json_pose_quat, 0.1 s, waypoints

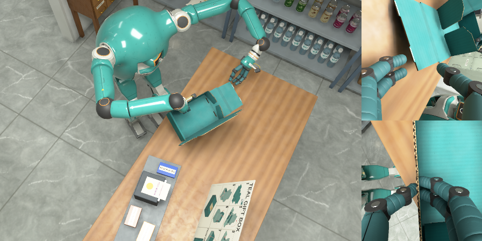R 477 -22 106, -22 40 -89, 96 -7 -27, 0, tips 0 -12 144, 12 2 145, -12 2 146. L 492 298 73, 11 -79 -60, -13 -61 78, 45, tips 0 32 145, 12 -30 146, -12 -30 147. Base. Camera 1093 -560 1572, -34 29 -89, 59 81 4
{"right": {"position": [0.477, -0.022, 0.106], "rotation": [0.230, -0.729, -0.643, -0.049], "gripper": 0.000, "thumb": [0.000, -0.012, 0.144], "index": [0.012, 0.002, 0.145], "middle": [-0.012, 0.002, 0.146]}, "left": {"position": [0.492, 0.298, 0.073], "rotation": [0.439, 0.894, -0.033, 0.078], "gripper": 0.045, "thumb": [0.000, 0.032, 0.145], "index": [0.012, -0.030, 0.146], "middle": [-0.012, -0.030, 0.147]}, "base": [0.000, 0.000, 0.000]}

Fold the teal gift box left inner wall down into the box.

{"right": {"rotation": [0.229, -0.728, -0.644, -0.050], "thumb": [0.000, 0.008, 0.134], "index": [0.012, -0.011, 0.138], "middle": [-0.012, -0.016, 0.136]}, "left": {"thumb": [0.000, 0.031, 0.145], "index": [0.012, -0.031, 0.147], "middle": [-0.012, -0.031, 0.147]}, "base": [0.041, -0.036, -0.024]}
